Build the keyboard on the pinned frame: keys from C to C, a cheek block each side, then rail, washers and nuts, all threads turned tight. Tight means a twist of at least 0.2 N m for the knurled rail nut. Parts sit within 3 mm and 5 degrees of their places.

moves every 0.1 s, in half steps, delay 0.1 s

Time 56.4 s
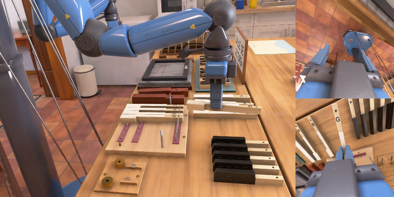C525 R539577399500600500468500405011e461529414 L455570557500600500517500402094e390536518

R389498521501492502500
R387502522501492502500
R389502521500492500500
R394504519500492500500
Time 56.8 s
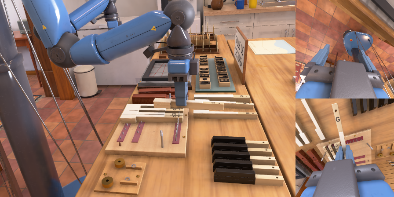C525 R515576404500600500473500404011e439536418 L455570557500600500517500402094e390536518

R402508518499492503500
R423524515499492503500
R445540511501492502500
R470540506
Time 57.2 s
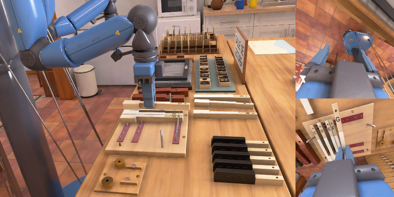C525 R495579408500600500479500402011e418537422 L455570557500600500517500402094e390536518

R490530502500498500500
R500516500
hold
hold
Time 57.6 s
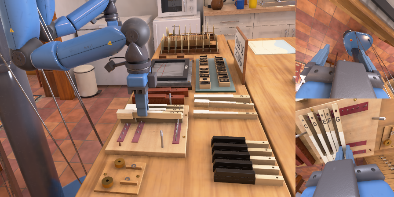C525 R491585409500600500482500402011e413537423 L455570557500600500517500402094e390536518

hold
R497504499
R499508498
R500512500
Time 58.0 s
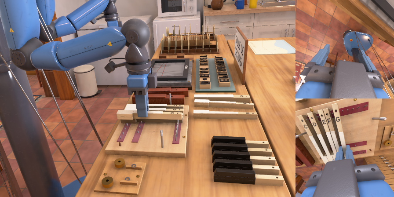C525 R491586409500600500482500402011e413537423 L455570557500600500517500402094e390536518

R500512500
R500516500
R500518500
R498518501
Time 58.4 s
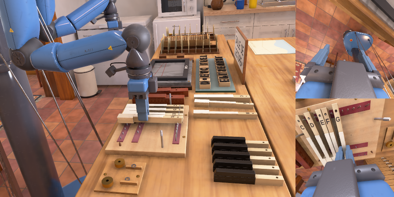C525 R491590409500600500482500402011e413537423 L455570557500600500517500402094e390536518

R500516500
R500510500
hold
R500500500
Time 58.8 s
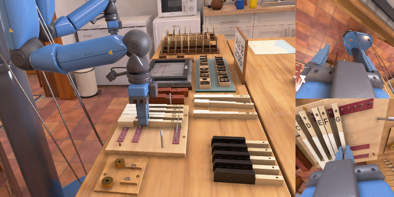C525 R491592409500600500482500402011e412537423 L455570557500600500517500402094e390536518

hold
R500500500502498499510
R500500500500498500505
R500500500500500500500
hold
R500498500
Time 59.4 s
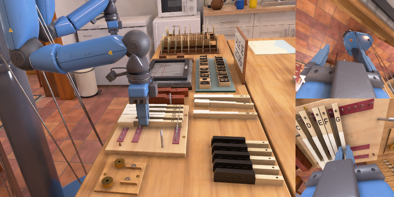C525 R491593409500600500482500402016e412537423 L455570557500600500517500402094e390536518

R500490500
R500478500
R505460502
R513448508500500500508
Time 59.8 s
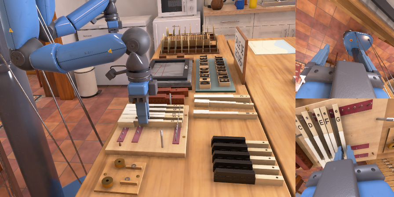C525 R491590409500600500482500402016e412537423 L455570557500600500517500402094e390536518

R537452519500502500500
R561464529
R579482537501504502500
R588494543
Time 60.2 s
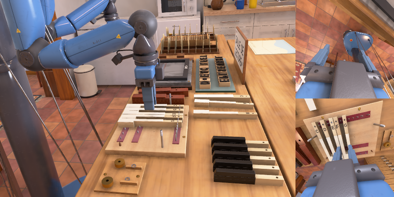C525 R499580413500600500481500402024e421537421 L455570557500600500517500402094e390536518

R593498545500504500500
R593500545
R593500545500504500500
R593498545
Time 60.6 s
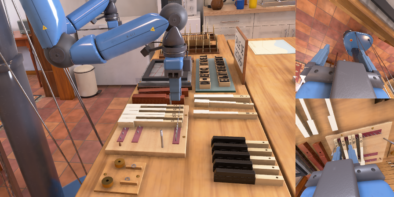C525 R519580422499600500479500402024e440536421 L455570557500600500517500402094e390536518

R590498544501504497500
R588500543501504497500
R583506540
R575514537500504500500
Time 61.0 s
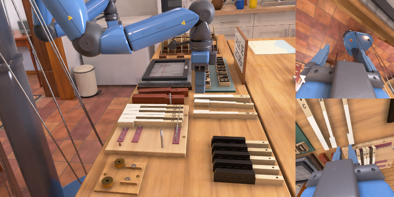C525 R539580432499600500476500403024e460530424 L455570557500600500517500402094e390536518

R557530528
R538540518501502497500
R520536508501502497500
R507524502
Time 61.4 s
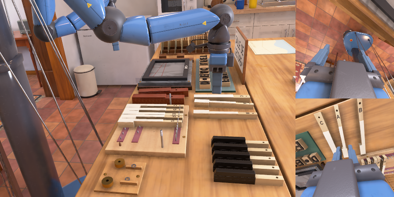C525 R552586438499600500474500404024e473522427 L455570557500600500517500402094e390536518

R500512500
hold
hold
R500500500
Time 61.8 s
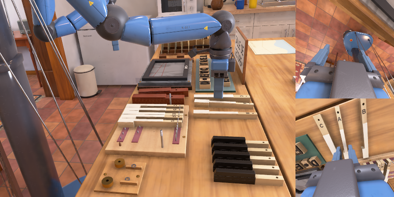C525 R553589438500600500473500404024e474521428 L455570557500600500517500402094e390536518

R500502500
R500510500
R500520500500502500500
R499524498
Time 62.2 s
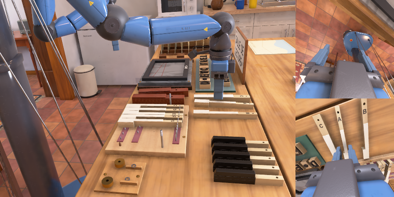C525 R553591438500600500473500404024e475521428 L455570557500600500517500402094e390536518

R499524498
R500522500
R500518500
hold
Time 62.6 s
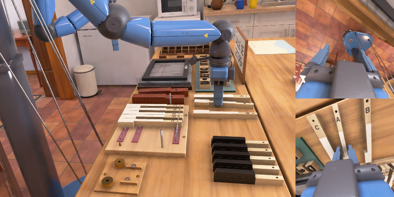C525 R553596438500600500472500404024e476521428 L455570557500600500517500402094e390536518

R500502500
R500500500500500500484
R500498500
R500498500
hold
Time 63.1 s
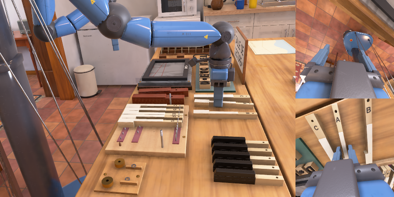C525 R553597438500600500472500404024e476520428 L455570557500600500517500402094e390536518

hold
hold
R500498500
R500490500500500500497
R500478500500500500497
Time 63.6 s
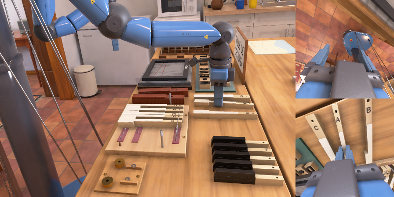C525 R553597438500600500472500404011e476520428 L455570557500600500517500402094e390536518

R500460500500500500497
R497442499500500500497
R487430494500500500504
R476428485
